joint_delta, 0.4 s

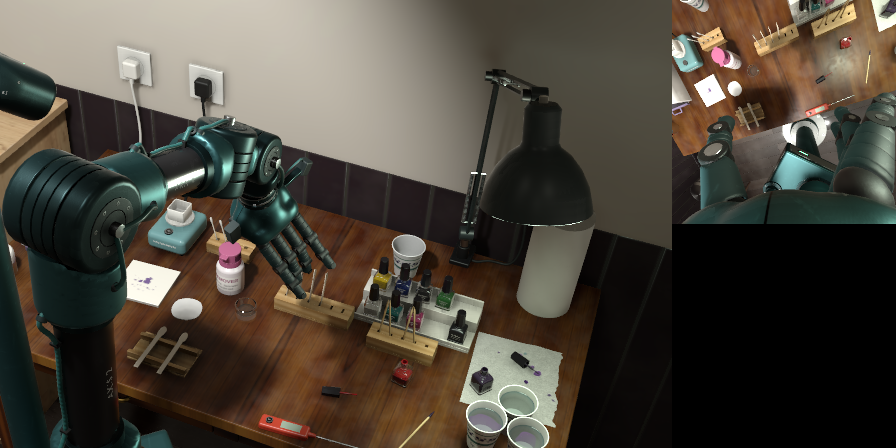R joints -37 -3 120 -4 45 105, 356 271 336, 23 23 -94, 43 -89 -11, 124, tips 0 -73 145, 35 100 132, 12 69 147, -12 69 147, -35 100 132. Camera -64 -776 1299, 35 69 -63, 91 -41 6

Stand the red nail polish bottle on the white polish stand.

R606546545457385384471t500514499i500503497m500483499r500483499l500503497
